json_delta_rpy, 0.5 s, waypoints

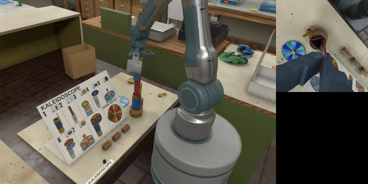R 425 -82 271, -1 1 -100, -60 80 1, 1. Camera -224 640 849, 54 -62 -57, -73 -68 5

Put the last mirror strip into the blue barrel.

{"arm": {"position": {"x": -0.3, "y": -0.1, "z": -69.4}, "rotation": {"roll": -0.4, "pitch": -0.4, "yaw": 0.0}, "grip": 0.00}}
